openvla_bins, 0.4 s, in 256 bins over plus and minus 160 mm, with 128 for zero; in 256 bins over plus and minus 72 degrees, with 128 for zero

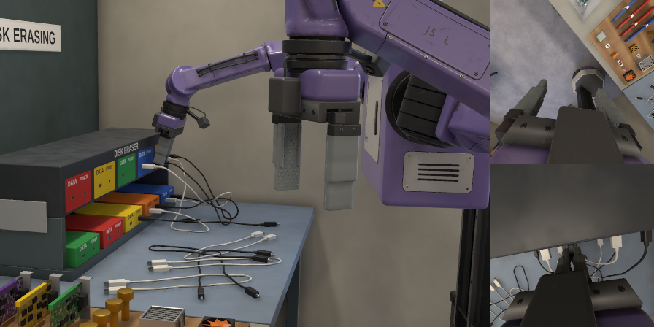R -222 -12 1724, -30 93 20, 20 -14 97, 11. L 69 25 687, -2 99 16, -42 -15 89, 94. Base. Camera 1292, 2 -99 -16

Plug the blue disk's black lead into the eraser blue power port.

120 127 130 128 128 128 0 128 128 128 128 128 128 255 128 128 128
